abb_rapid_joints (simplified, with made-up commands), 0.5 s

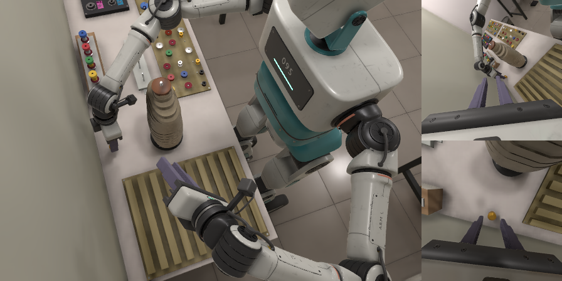R joints 84 16 -105 54 -89 67 -145, 621 -149 46, 12 1 -99, -7 100 0, 50. L joints 84 56 -59 96 -55 71 85, 500 125 404, 15 -82 -55, -62 35 -70, 25. Torso joints 365. Base. Camera 553 338 1057, -23 -33 -92, -92 39 8
T_ROB_R: MoveAbsJ [84.2,16.5,-105.5,54.2,-88.6,67.3,-145.0], v10, fine, tool0;
T_ROB_R: g_MoveTo 50.3;
T_ROB_L: MoveAbsJ [83.6,55.9,-58.7,95.5,-55.5,71.5,84.6], v10, fine, tool0;
T_ROB_L: g_MoveTo 25.2;
Set_torso [365.2];
Set_base [0.0,0.0,0.0];

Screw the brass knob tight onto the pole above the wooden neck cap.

T_ROB_R: MoveAbsJ [83.7,16.4,-105.7,54.1,-88.9,66.6,-144.9], v10, fine, tool0;
T_ROB_L: MoveAbsJ [83.5,55.9,-58.7,95.5,-55.4,71.5,84.5], v10, fine, tool0;
